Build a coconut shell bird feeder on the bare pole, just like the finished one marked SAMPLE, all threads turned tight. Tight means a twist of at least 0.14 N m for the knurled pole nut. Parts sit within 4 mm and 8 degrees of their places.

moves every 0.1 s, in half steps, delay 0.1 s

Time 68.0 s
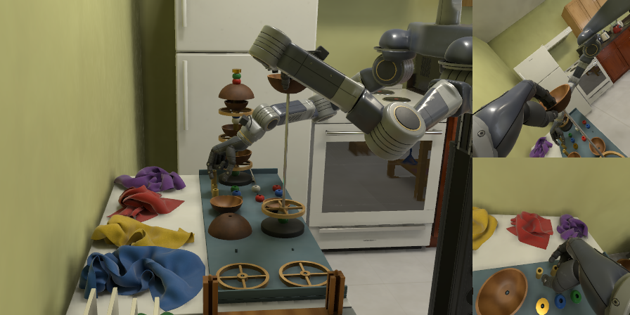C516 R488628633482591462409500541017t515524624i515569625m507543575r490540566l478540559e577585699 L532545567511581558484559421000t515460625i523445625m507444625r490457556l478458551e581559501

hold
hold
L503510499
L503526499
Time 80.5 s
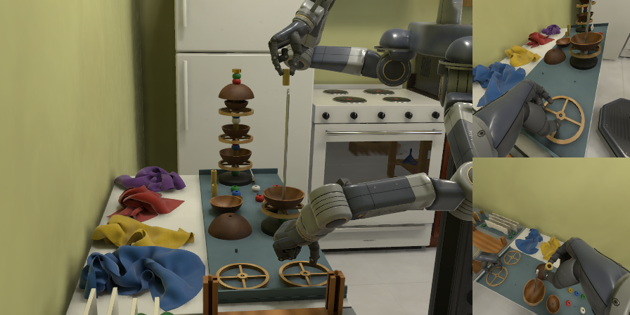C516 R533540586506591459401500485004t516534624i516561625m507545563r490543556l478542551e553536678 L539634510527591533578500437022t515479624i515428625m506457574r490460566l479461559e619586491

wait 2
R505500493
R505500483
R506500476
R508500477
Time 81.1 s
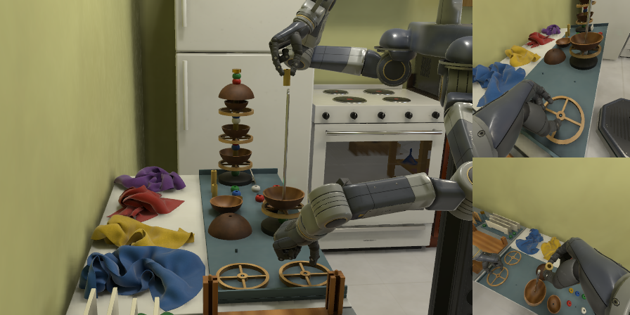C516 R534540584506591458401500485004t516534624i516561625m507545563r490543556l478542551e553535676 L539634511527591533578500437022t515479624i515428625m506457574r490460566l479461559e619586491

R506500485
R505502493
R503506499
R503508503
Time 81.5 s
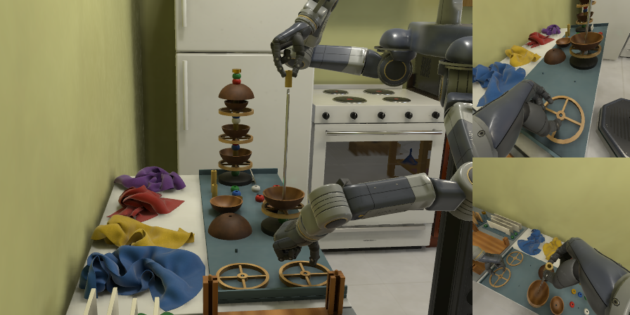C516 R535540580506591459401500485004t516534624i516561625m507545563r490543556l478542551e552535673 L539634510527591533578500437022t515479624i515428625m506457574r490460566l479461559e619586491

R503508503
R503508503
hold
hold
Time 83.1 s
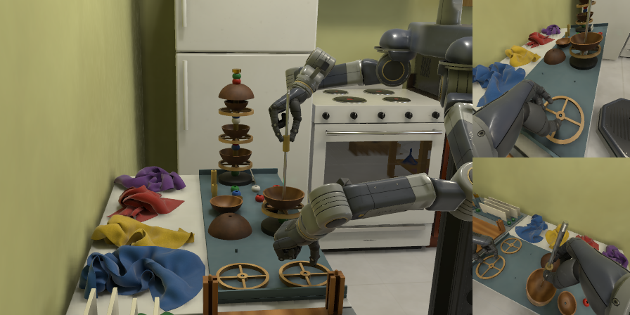C516 R534585580506591458401500485004t516534624i516561625m507545563r490543556l478542551e556562682 L539634511527591533578500437022t515479624i515428625m506457574r490460566l479461559e619586491

R502612501e526560511
R501604503e527556508
R503594503e526550505
R503568503e520536504
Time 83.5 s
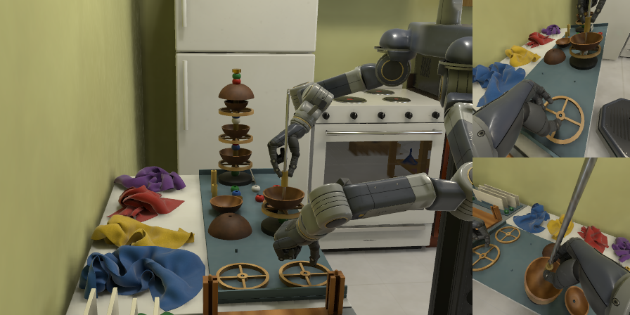C516 R534610580507591458401500485004t516534624i516561625m507545563r490543556l478542551e561575684 L539634511527591533578500437022t515479624i515428625m506457574r490460566l479461559e619586491

R501542503t500508498i501492498e511520500
R502518501t500503499i500497499
Rt500499500i500501500
Rt500498500i500502500
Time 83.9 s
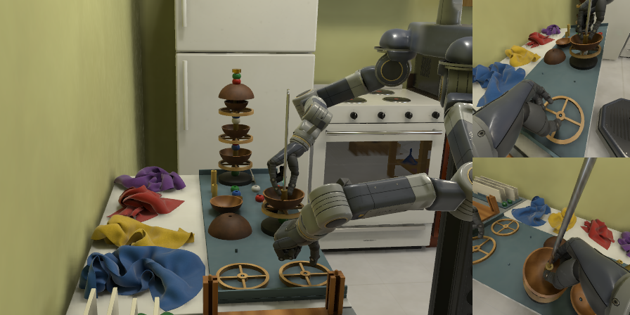C516 R535621580506591458401500485004t516534624i516561625m507545563r490543556l478542551e564580684 L539634511527591533578500437022t515479624i515428625m506457574r490460566l479461559e619587491

R501498503t500497500i500503500
Rt500496500i500504500
Rt500496500i500503500m500500501r500499501l500500501
Rt500497500m500499505r500498504l500499504
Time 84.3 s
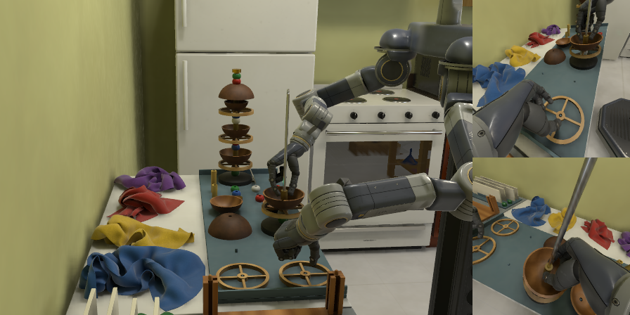C516 R535621580506591458401500485010t516530624i516565625m507545563r490543556l478542551e564580684 L539634511527591533578500437022t515479624i515428625m506457574r490460566l479461559e619587491

Rm500498507r500499503l500499503
Rm500499507r500498506l501498505
Ri499500500m500500503r500499504l500500503
Rm499500502r500500504l500500503
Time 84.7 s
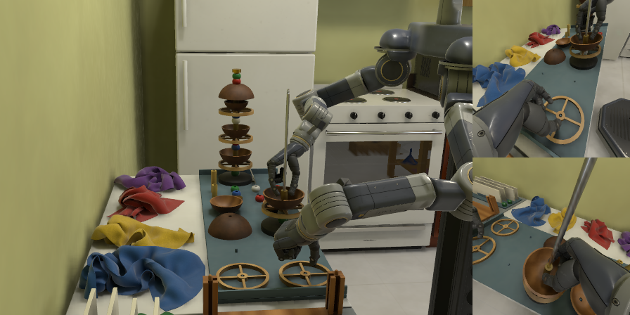C516 R535620580506591459401500485012t515528624i516566625m507543570r490541561l478540556e564580684 L539634511527591533578500437022t515479624i515428625m506457574r490460566l479461559e619587491

Rm499500502r500500502l500500502
R503496503r500500502
R501488507m500500502r500500502
R501476513t500495500i500504500m500501502r500500502l501500501
R500464524t500490500i500509500
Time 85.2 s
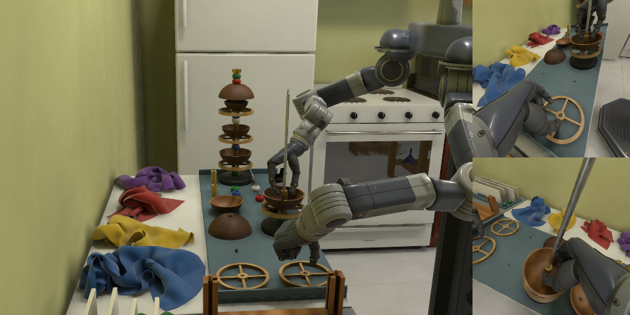C516 R535619581506591459401500485012t515528624i515567625m506543572r490541565l478540558e564580685 L539634511527591533578500437022t515479624i515428625m506457574r490460566l479461559e619587491

R500460535500502500500r500499501
R501476557500508500500l500499501e519488546
R504498580498514499500i500502500e542502564
R507518597498520499500e562514573
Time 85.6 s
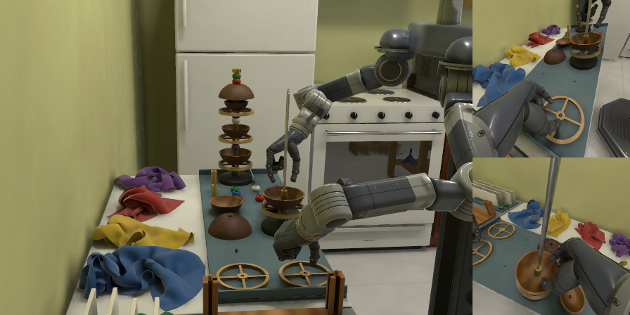C516 R534613588505591458401500488026t515518624i515575626m506544574r490540566l479539559e566577691 L539634511527591533578500437022t515479624i515428625m506457574r490460566l479461559e619586491

R511528603500522500500e575518573
R511532603500522500500e584516568
R509534603500524500500e590512564
R511534603501524498500e592504558
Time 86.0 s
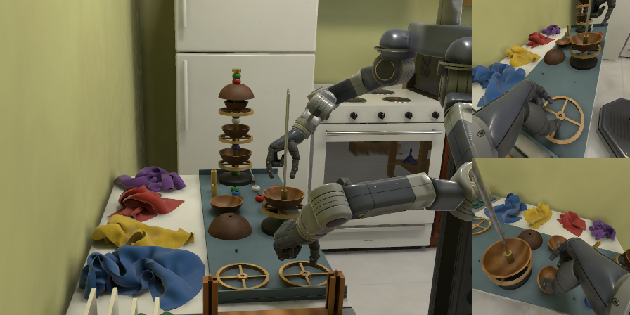C516 R535618610498590457400500504027t515518624i515576626m506544574r490540566l478539560e582580707 L539634511527591533578500437022t515479624i515428625m506457574r490460566l479461559e619587491

R513532604501524498500e595498553
R515530605502524501500e596492545
R515530605502524501500e596488536
R514530596500522500500e589486526
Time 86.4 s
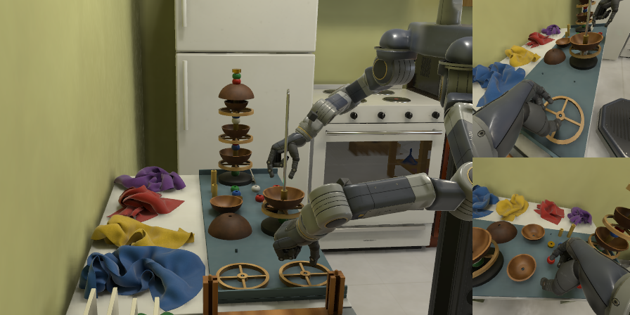C516 R537625632491590458402500522027t515518624i515576626m506544574r490540566l478539560e604580719 L539634511527591533578500437022t515479624i515428625m506457574r490460566l479461559e619587491

R512532582500520500500
R508530552501514498500
R503524523501506498500
R499514506
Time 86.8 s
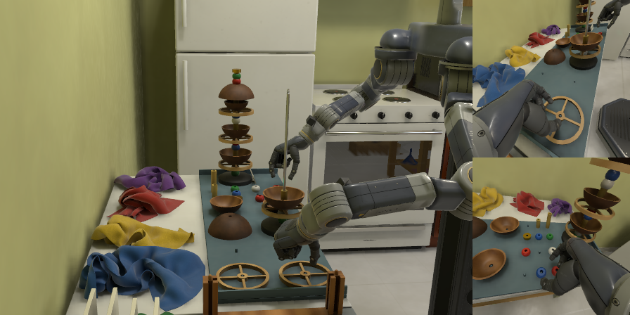C516 R540632649485590460407500536027t515518624i515576626m506544574r490540566l478539560e620579723 L539634511527591533578500437022t515479624i515428625m506457574r490460566l479461559e619586491

hold
hold
hold
hold
R502500501
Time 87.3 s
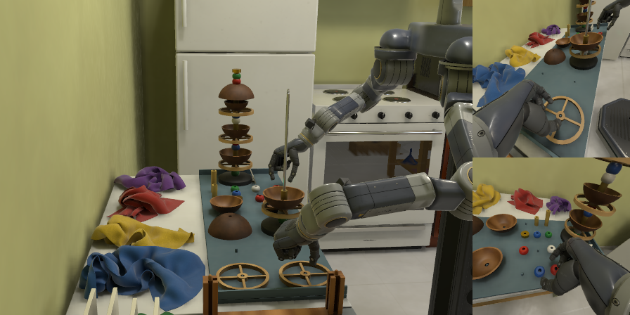C516 R539634650485591460407500536027t515518624i515576626m506544574r490540566l478539560e621580723 L539634511527591533578500437022t515479624i515428625m506457574r490460566l479461559e619586491

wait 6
R500498500
hold
hold
hold
R502510496
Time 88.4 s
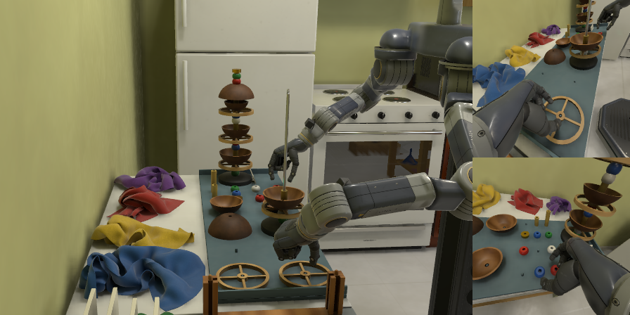C516 R539634650485591460407500536027t515518624i515576626m506544574r490540566l478539560e621580722 L539634511527591533578500437022t515479624i515428625m506457574r490460566l479461559e619586491

R498522490
R496534485499502502500
R495538482
R496534485
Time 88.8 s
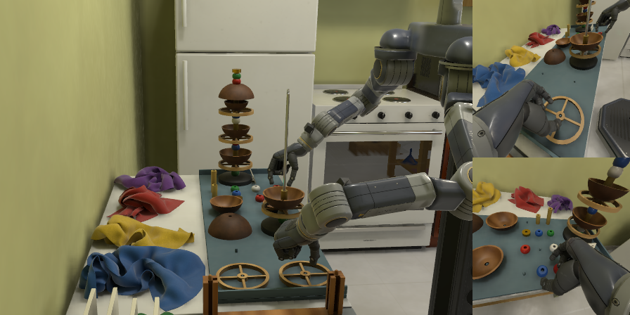C516 R538638648484590460407500537027t515518624i515576626m506544574r490540566l478539560e620584720 L539634511527591533578500437022t515479624i515428625m506457574r490460566l479461559e619586491

R498526490
R501514494
hold
hold
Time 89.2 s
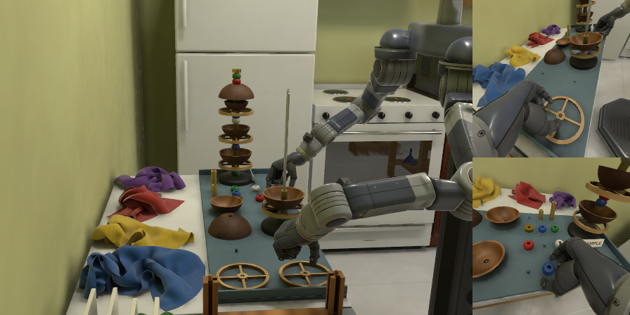C516 R537644646484590460407500537027t515518624i515576626m506544574r490540566l478539560e620589717 L539634511527591533578500437022t515479624i515428625m506457574r490460566l479461559e619586491

Rt500504500i500495500
Rt500505500
Rt500505500i500495500
Rt500504500i500494500
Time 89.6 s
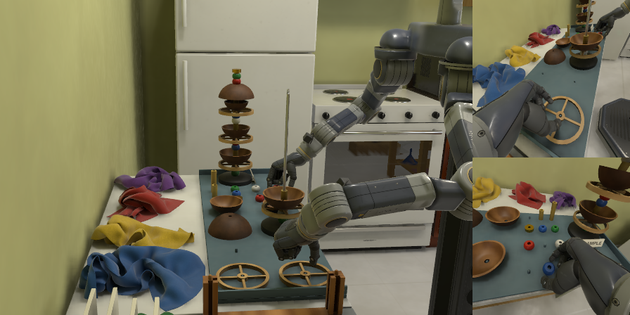C516 R537644645484590460407500537022t515521624i515572626m506544574r490540566l478539560e620589717 L539634511527591533578500437022t515479624i515428625m506457574r490460566l479461559e619586491

Rt500504500
Ri500494500
Rt500504500i500494500
Rt499504500i500494500
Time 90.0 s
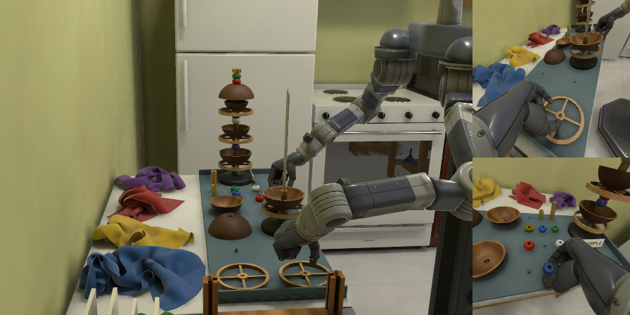C516 R537644645484590460407500537015t516525624i515566626m506544574r490540566l478539560e620589717 L539634511527591533578500437022t515479624i515428625m506457574r490460566l479461559e619586491

Rt500501500i500498499
Rt500506499i501493498m500500499r500500499l500500499
Rt501511497i502488496m500500497r500500497l501500497
Rt501515496i502486496
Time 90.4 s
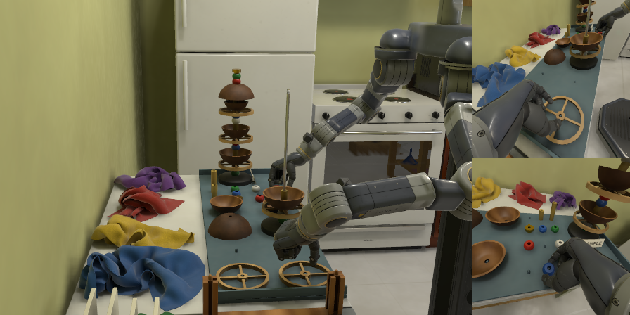C516 R537644645484590460407500537013t515526625i516564625m506544573r490540566l478539559e620589717 L539634511527591533578500437022t515479624i515428625m506457574r490460566l479461559e619586491

Rm500500497r500500497l501501497
Rt501515496i502485495m500500497r500500497l501501497
Rm500500497r500500497
Rm500500497r500500497l500500498
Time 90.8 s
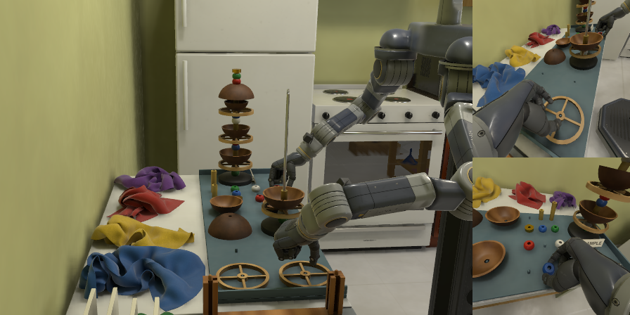C516 R537644645484590460407500537012t515527624i516563625m506544569r490540562l479540555e620589717 L539634511527591533578500437022t515479624i515428625m506457574r490460566l479461559e619586491

Rm500500497r500500497l500500498
R502496501
R502486501m500500497r500501498l500501498
R502472501e485484509
R500450496500498500500
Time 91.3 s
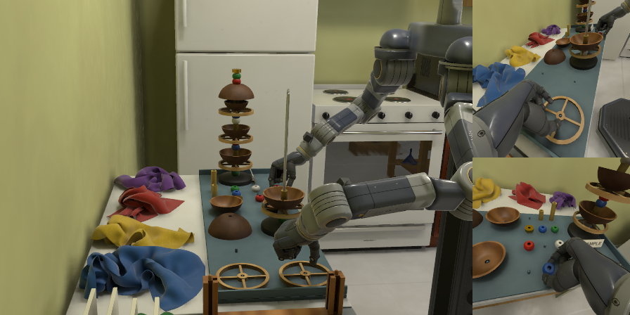C516 R537643645484590460407500537012t515527624i516563625m506544566r490540558l479540553e620588717 L539634511527591533578500437022t515479624i515428625m506457574r490460566l479461559e619586491

R497430488500496500500m500501498r499501499l500501499
R492416473500492500500
R491410457500488500500e429472502
R489410445500484500500i502486496r500501499e416470493
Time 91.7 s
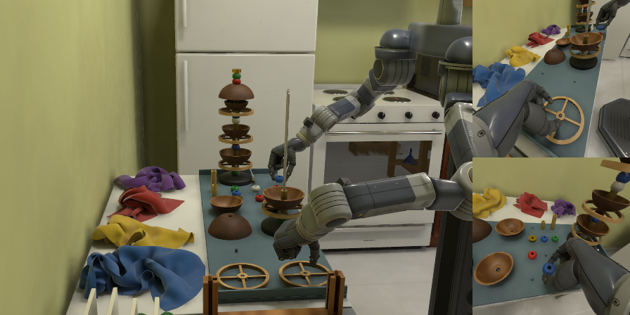C516 R536629642485590460406500534012t515527624i516563625m506545563r490541557l478541551e613583720 L539634511527591533578500437022t515479624i515428625m506457574r490460566l479461559e619586491

R487412440500484500500e410468486
R488414438500484500500e408466481
R492414440500484500500e411462474
R494414440500484500500r500501499e415458469
